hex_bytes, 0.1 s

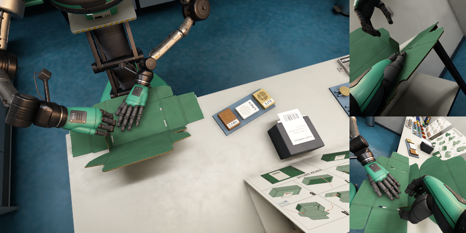R -252 600 248, 0 99 16, 100 0 2, 42, tips 15 18 124, 21 76 125, 4 75 125, -13 76 122, -27 78 109. L -193 771 342, -14 88 -44, 27 47 84, 28, tips 51 -105 74, 27 -143 97, 4 -154 102, -18 -145 97, -40 -125 83. Base. Camera 1565, -2 92 40, 100 2 0

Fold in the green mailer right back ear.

80D8577FE82178175B8E4800800800800800800800800800800800800800800800800800800800800800DBE800800800800800800800800800800800800800800800800800800
